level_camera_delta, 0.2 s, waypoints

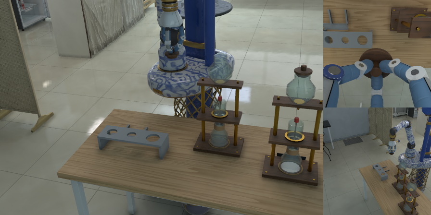R 8 501 1351, 0 100 -1, 66 -1 -75, 12, tips 0 -15 146, 10 6 146, -13 7 146. Base. Camera 957, -3 49 87, 100 7 0

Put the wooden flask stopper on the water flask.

R544471495501500499489t500512494i485491490m516491490 B500500500
